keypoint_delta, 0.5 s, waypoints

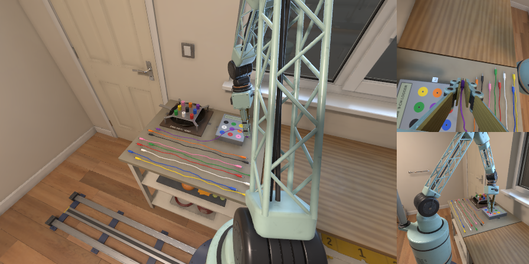R 266 637 645, 24 94 -25, -37 -15 -92, 10. Base. Camera 1560, 0 71 71, 100 0 0

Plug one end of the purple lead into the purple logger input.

R532484533393508533402512552 B500500500
